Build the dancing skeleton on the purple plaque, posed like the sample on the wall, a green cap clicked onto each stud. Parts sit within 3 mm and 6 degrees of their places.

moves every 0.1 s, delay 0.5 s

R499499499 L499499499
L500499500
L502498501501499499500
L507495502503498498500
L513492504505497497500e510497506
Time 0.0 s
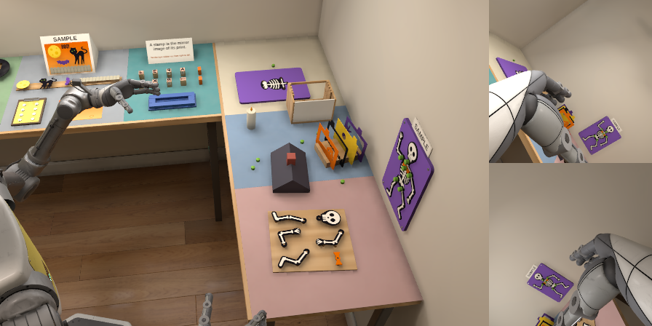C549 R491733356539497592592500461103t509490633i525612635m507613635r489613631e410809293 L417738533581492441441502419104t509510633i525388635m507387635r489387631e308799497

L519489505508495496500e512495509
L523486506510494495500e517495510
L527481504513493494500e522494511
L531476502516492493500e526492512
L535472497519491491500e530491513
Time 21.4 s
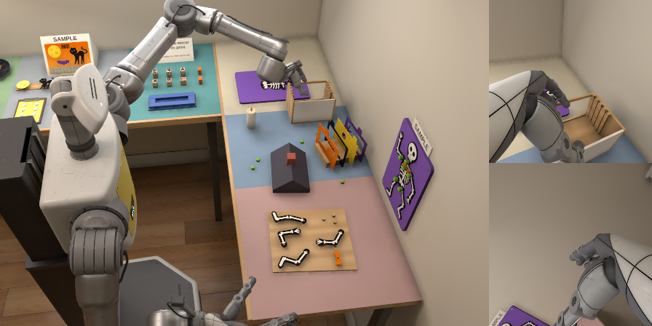C549 R510732360574497567567500426103t509490633i525612635m507613635r489613631e411809337 L555768579562578496498497400040t513488629i516411631m507453580r489456571e447696583

L501503444
L501504444500502500500
L501504444
L501504445501502500500
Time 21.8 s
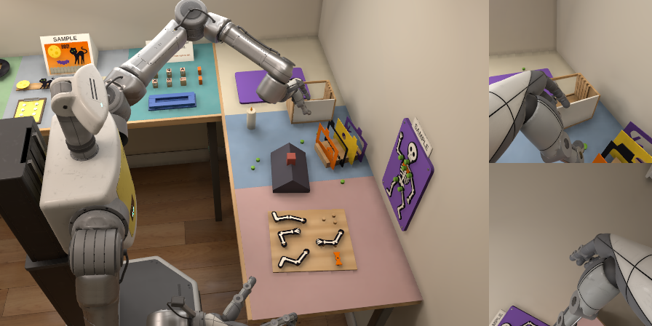C549 R510733360574497567567500426103t509490633i525612635m507613635r489613631e411809337 L555769555562578496496498400040t513488629i516411631m507453580r489456571e457696576

L501505445
L501505444
L501506445500501500500
L501506445500502499500
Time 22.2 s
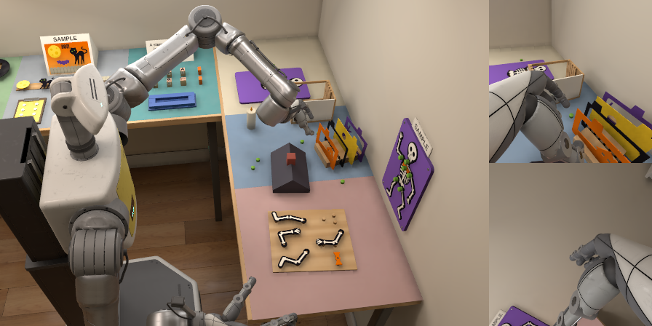C549 R510733360574497567567500426103t509490633i525612635m507613635r489613631e411809337 L556770532563577495493498400040t513488629i516411631m507453580r489456571e469696565

L500507446500502499500
L500508445500502499500
L501509445
L501509446500502500500
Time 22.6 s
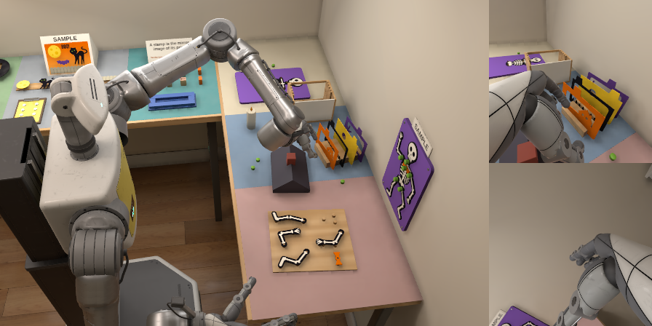C549 R510733360574497567567500426103t509490633i525612635m507613635r489613631e411809337 L556773508563577494492499400040t513488629i516411631m507453580r489456571e481699549

L500510446500502500500
L500512447500502499500
L500514448500502499500
L501517450
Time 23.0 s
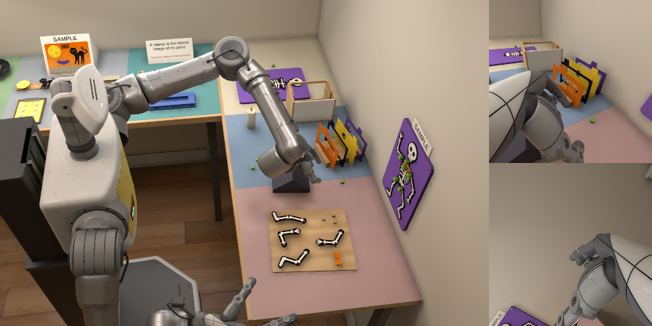C549 R510733360574497567567500426103t509490633i525612635m507613635r489613631e411809337 L556776485563577493489500401040t513488629i516411631m507453580r489456571e490703531

L500519453500502499500
L500520463
L500520474
L499517487
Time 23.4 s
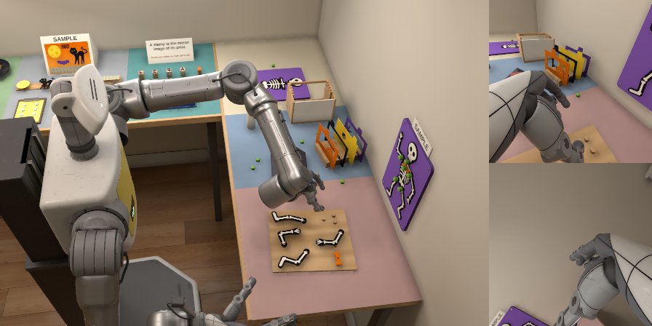C549 R510733360574497567567500426103t509490633i525612635m507613635r489613631e411809337 L557781461563577493488501401040t513488629i516411631m507453580r489456571e495709511

L499513496
L499507500
hold
hold
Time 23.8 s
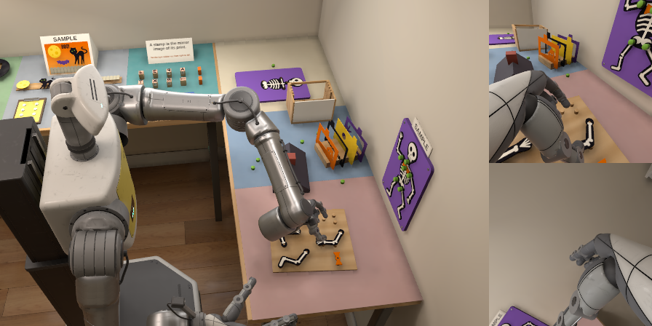C549 R510733360574497567567500426103t509490633i525612635m507613635r489613631e411809337 L557789442564577492486501401040t513488629i516411631m507453580r489456571e495717492

hold
hold
hold
L499499503
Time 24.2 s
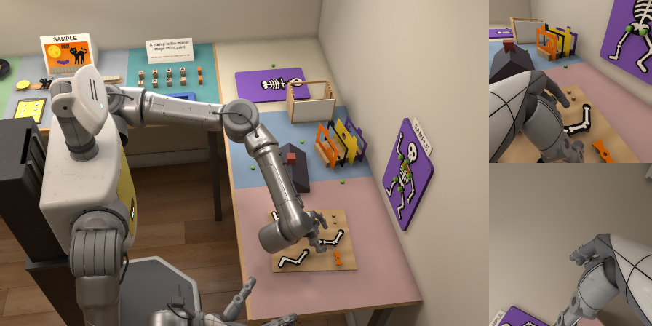C549 R510733360574497567567500426103t509490633i525612635m507613635r489613631e411809337 L557795438564577491485501401040t513488629i516411631m507453580r489456571e494721488

hold
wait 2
L499501501t501497497i501503497
L500502501t501496495i500504495
L501503500t501496495i500504495
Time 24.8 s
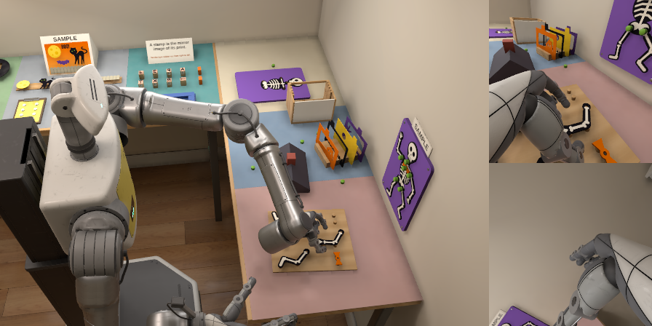C549 R510733360574497567567500426103t509490633i525612635m507613635r489613631e411809337 L557795438564576491485501401040t513488629i516411631m507453580r489456571e495721488

L501502500t501497496i500504495
L500503500501500500500t501497497i501505497
L500503501i501505499
L500504501i500505500
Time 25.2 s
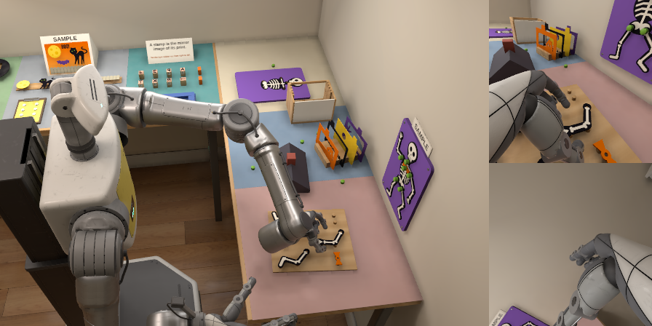C549 R510733360574497567567500426103t509490633i525612635m507613635r489613631e411809337 L557796438564576491485501401037t513486628i516413629m507453580r489456571e495721488

L501504501t500498500i500505500
L500504500t500497500i500505500
L500504500t501496500i501505500
L500503501i501505500
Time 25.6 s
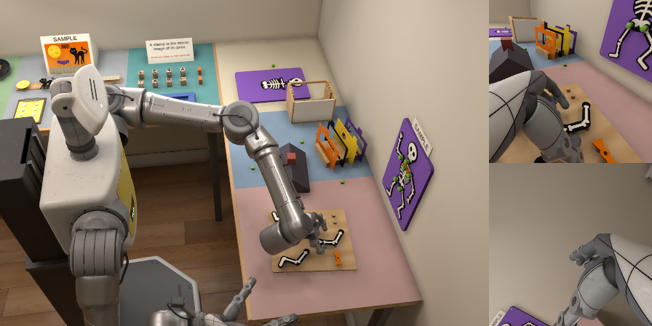C549 R510733360574497567567500426103t509490633i525612635m507613635r489613631e411809337 L558797438564577492485502401030t514482622i517419623m507453580r489456571e494723487

L500502501t501496500i501505500
L499502501t500496500i500505500
L498502501t500496500i500505500
L499502500t500496500i500505500
